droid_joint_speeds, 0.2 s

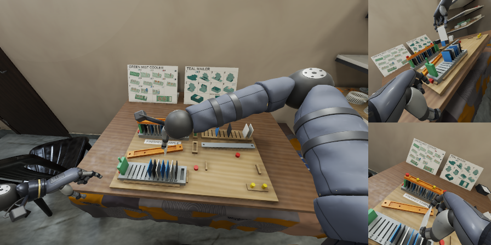R joints 104 25 -105 120 55 -77 123, 498 -4 1032, 8 29 -95, 97 -26 1, 34, tips 15 13 125, 16 79 126, 6 45 62, -10 43 56, -22 42 50. L joints 4 78 -29 101 138 -38 -66, 436 315 882, 2 -43 -90, -69 65 -32, 47, tips 15 -4 124, 15 -88 126, 6 -43 74, -10 -40 66, -22 -39 59. Torso joints 717. Base. Head -10 41. Camera 133 -15 1436, 74 -13 -66, -18 -98 0

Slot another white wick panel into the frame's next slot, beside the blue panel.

[-0.02, -0.74, 0.15, -0.41, 0.18, -0.26, 0.20, 0.81, 0.000, 0.000, 0.000, 0.000, 0.000, 0.000, 0.000, 0.000, 0.000, 0.000, 0.000, 0.000, 0.000, 0.000, 0.000, 0.00, -0.01, 0.00, -0.01, -0.01, 0.00, 0.00, 0.51, 0.000, 0.000, 0.000, 0.000, 0.000, 0.000, 0.000, 0.000, 0.000, 0.000, 0.000, 0.000, 0.000, 0.000, 0.000, 0.002, 0.000, 0.000, 0.00, 0.00, 0.00]
